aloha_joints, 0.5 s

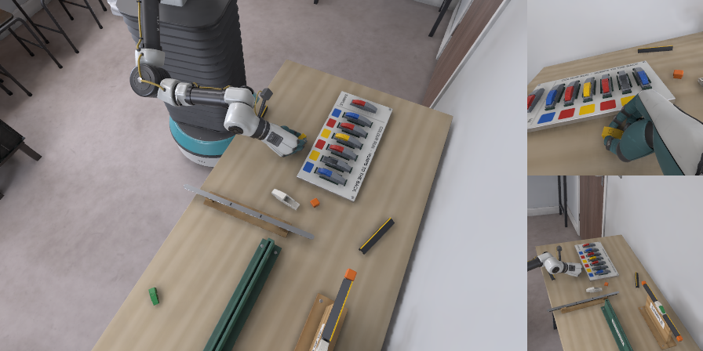R joints 11 50 94 59 -39 50, 570 -442 16, 42 60 -68, 82 -57 1, 3, tips 15 32 124, 16 57 125, 6 43 70, -10 40 62, -21 39 57. Torso joints 241. Base. Camera 638 -985 825, -16 42 -89, 96 29 -4
[0.190, 0.878, 1.637, 1.028, -0.679, 0.874, 0.03, 0.015, 0.032, 0.124, 0.016, 0.057, 0.125, 0.006, 0.043, 0.070, -0.010, 0.040, 0.062, -0.021, 0.039, 0.057, 0.241, 0.000, 0.000, 0.000]

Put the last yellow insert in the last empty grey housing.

[0.309, 0.749, 1.672, 0.514, -0.867, 1.384, 0.00, 0.016, 0.043, 0.120, 0.018, 0.044, 0.121, 0.006, 0.044, 0.065, -0.010, 0.040, 0.058, -0.021, 0.040, 0.053, 0.241, 0.000, 0.000, 0.000]
